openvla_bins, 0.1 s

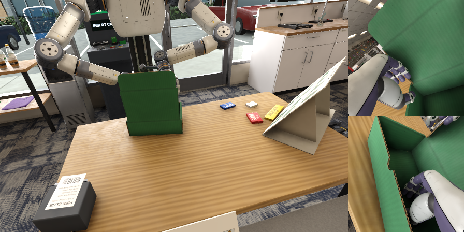R -139 18 962, 10 86 50, 74 27 -62, 25, tips 13 29 123, 21 69 125, 4 69 126, -12 69 121, -27 71 109. L -27 -81 851, 17 98 10, -17 -7 98, 29, tips 15 -25 124, 21 -68 126, 4 -69 126, -12 -70 122, -28 -71 109. Base. Camera 528, -7 -85 -53

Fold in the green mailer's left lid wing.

128 128 128 128 128 128 82 128 128 128 128 128 128 128 128 128 128 128 128 128 128 128 126 119 141 131 128 128 78 128 128 128 128 128 128 128 128 128 128 128 128 128 128 128 128 128 128
